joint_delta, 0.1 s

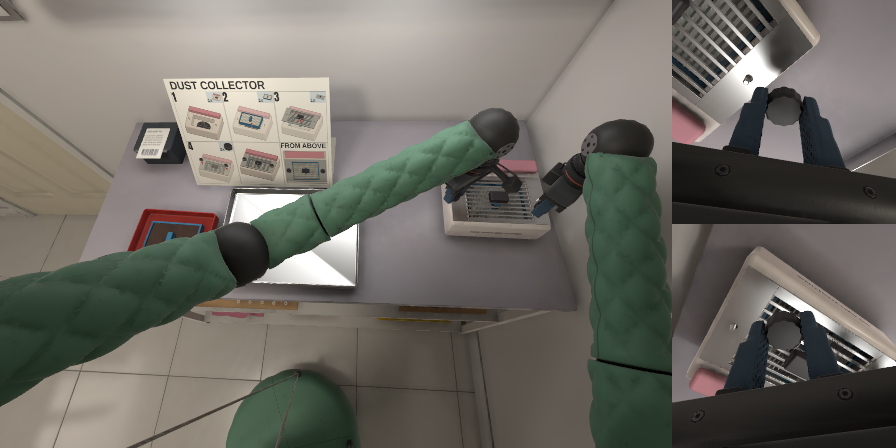R joints 37 24 -29 77 36 -101 -52, 878 -303 141, -1 0 -100, -95 31 1, 28. L joints 38 -3 -40 71 22 -102 101, 825 -117 132, -1 0 -100, -87 49 1, 28. Torso joints 930. Base. Camera 383 -77 775, 34 25 -91, 49 -87 -6

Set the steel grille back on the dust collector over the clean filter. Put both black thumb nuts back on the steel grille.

R548490480433506524423490 L522473519444482520546490 B500500500
